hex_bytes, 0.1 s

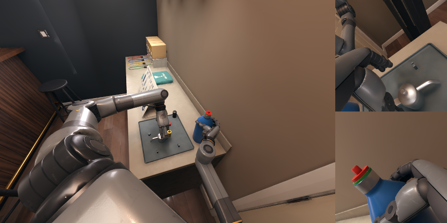R 235 513 443, -21 21 96, 98 -1 22, 83, tips 23 -10 123, 27 84 125, 6 93 124, -17 92 121. L -38 577 422, 0 100 -1, -32 1 95, 96, tips 17 13 122, 29 -103 124, 6 -107 125, -13 -40 67. Base. Head 36 44. Camera 691, 0 70 72, 100 0 0

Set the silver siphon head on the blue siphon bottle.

8008008008008008004A9800800800800800800800800800800800800800800800800800800000800800800800800800800800800800800800800800800800800
